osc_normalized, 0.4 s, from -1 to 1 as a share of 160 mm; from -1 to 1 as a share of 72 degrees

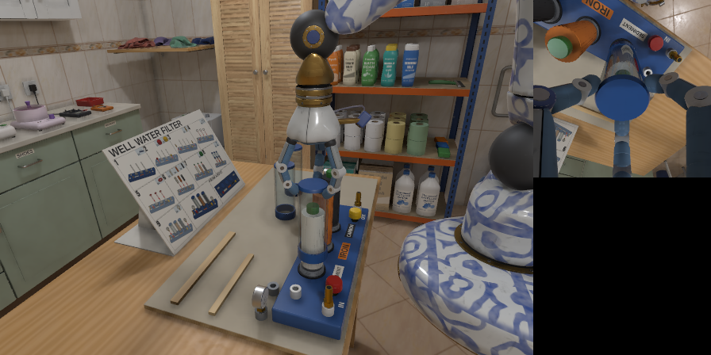R 395 77 1040, -1 1 -100, -1 100 1, 50, tips 0 -33 146, 29 17 146, -29 16 146. Base. Camera 259 619 1308, 35 -84 -41, -93 -37 -4

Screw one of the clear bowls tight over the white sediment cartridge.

[0.002, 0.002, -0.149, 0.000, 0.000, 0.000, 0.50, 0.000, 0.000, 0.000, 0.000, 0.000, 0.000, 0.000, 0.000, 0.000, 0.000, 0.000, 0.000]
